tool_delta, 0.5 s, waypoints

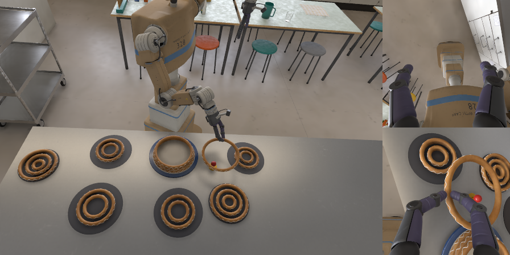R 225 889 676, 46 79 -39, -36 -24 -90, 4, tips 0 -6 143, 0 15 146. L 322 581 1167, 1 100 -1, -43 0 -90, 126, tips 0 75 146, 0 -74 147. Base. Camera 994, 6 77 63, 100 -8 0

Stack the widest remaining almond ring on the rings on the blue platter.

R376546431476488535496t500524486i500456468 L500500500 B500500500
